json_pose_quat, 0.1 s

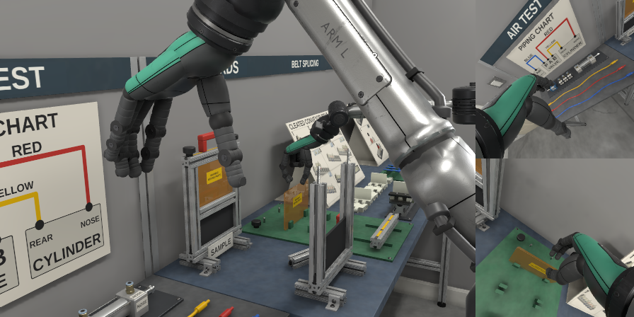R 621 -342 128, 5 1 -100, 100 1 5, 26, tips 15 26 125, 23 67 125, 6 67 125, -10 40 66, -21 39 60. L 380 459 359, 0 0 -100, -100 0 0, 96, tips 15 12 123, 21 -106 124, 4 -106 125, -13 -107 122, -28 -104 102. Base. Camera 105 806 465, 51 -83 -21, -85 -52 -2
{"right": {"position": [0.621, -0.342, 0.128], "rotation": [0.015, 0.702, 0.711, 0.019], "gripper": 0.026, "thumb": [0.015, 0.026, 0.125], "index": [0.023, 0.067, 0.125], "middle": [0.006, 0.067, 0.125], "ring": [-0.010, 0.040, 0.066], "little": [-0.021, 0.039, 0.060]}, "left": {"position": [0.380, 0.459, 0.359], "rotation": [0.001, 0.707, -0.707, 0.000], "gripper": 0.096, "thumb": [0.015, 0.012, 0.123], "index": [0.021, -0.106, 0.124], "middle": [0.004, -0.106, 0.125], "ring": [-0.013, -0.107, 0.122], "little": [-0.028, -0.104, 0.102]}, "base": [0.000, 0.000, 0.000]}

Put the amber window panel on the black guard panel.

{"right": {"position": [0.621, -0.342, 0.119], "gripper": 0.019, "thumb": [0.015, 0.032, 0.124], "index": [0.023, 0.063, 0.125], "middle": [0.006, 0.063, 0.125]}, "left": {"position": [0.381, 0.459, 0.359]}}
